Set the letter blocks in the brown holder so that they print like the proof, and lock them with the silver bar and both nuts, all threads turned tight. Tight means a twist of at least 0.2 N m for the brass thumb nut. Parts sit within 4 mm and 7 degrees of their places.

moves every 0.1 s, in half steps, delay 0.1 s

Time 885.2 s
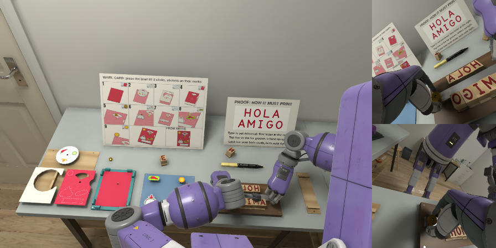C548 R589714358498600500451499413019t515524624i516571625m506544574r490540566e643644333 L541714361501600500506500400017t515476624i515432625m506457574r490460566e473672311

R501500501500458497500t499503500i499496500 L501500499500458503500t501495499i501502499
Lt501486497i501512497m500500497r500500497
R501502501501498499500t500498500i500496500 L500500500500498503500t502479494i503518494
Rt501506499i501494499m500500499r500500499 Lm500500497r500500497
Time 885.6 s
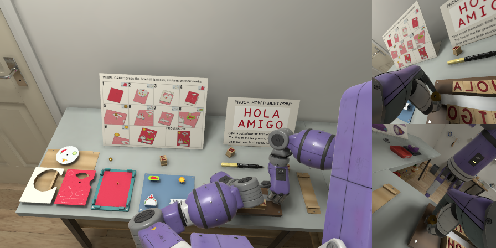C548 R589714358499600499497499400012t515528624i515567625m506544574r490540566e634642336 L541714361501600501552500415012t515473624i516437624m506457573r490460565e484679313

Rt501513496i502488496m500500497r500500497 Lt502480494i503517494m500500497r500500497
R501500501t501516495i502485495 Lm500500497
R501500501501530499500m500500497r500500497 L501500501500530500500m500500497r500500497e468480498
R500500500500576500500t501516496i502484495m500500497r500500497 L500500503500576500500t502481495i501516495m500500497r500499497
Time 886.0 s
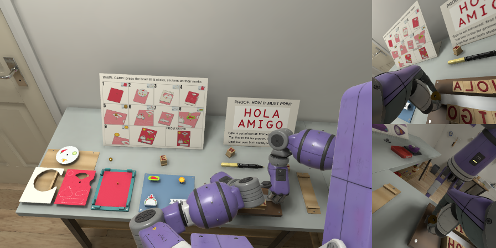C548 R589714358500600500498500400010t515530624i515565625m506544572r490540564e634642336 L541714360500600501553500415010t515472624i517438625m506457569r490459561e484679313

R500500500500610500500i503482494m500500497e584508463 L499500501500610500500
R501500501500618500500t503517495i503481494m500500497r500500497 L500502500500618500500t502482495i502513496m500500497r500499498
R500500503501618501500i503482494m500500497e596498447 L499502499499620499500t501485496i502511496r500499498
R500500503501618501500t503516495i502483495m500500497r500501497 L499502499499618499500t500488497i502509497m500499498
